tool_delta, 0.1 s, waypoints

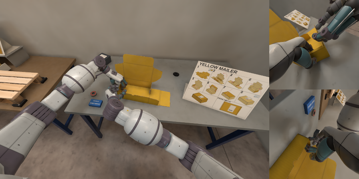R -97 569 485, 49 36 79, -87 13 47, 40, tips 21 28 153, 30 88 155, 6 88 154. L -124 648 579, 8 100 -1, -99 8 14, 5, tips 24 -56 148, 30 -80 155, 6 -83 153. Base. Head 3 49. Camera 1497, 0 76 65, 100 0 0

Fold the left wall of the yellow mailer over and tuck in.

R502511520508501503499t500500500i500500500m500499501 L500500500499501499495t504480490i499519493m499506498 B500500500 E499500
